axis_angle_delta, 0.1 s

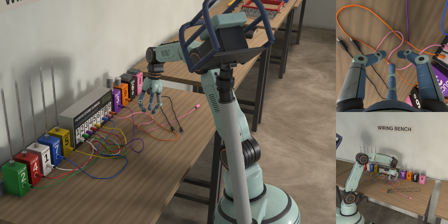R 441 -223 88, 7 12 -99, 96 -27 4, 31, tips 0 -24 147, 20 11 147, -20 12 146. Base. Camera -301 1491 1005, 32 -84 -45, -93 -37 3

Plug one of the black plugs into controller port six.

position: -4.6 -0.6 -0.7; rotation: 0.18 0.26 0.95 26.9; gripper: 3.1; thumb: 0.0 0.0 0.0; index: 0.1 0.0 0.0; middle: 0.0 0.0 0.0
base: 0.0 0.0 0.0
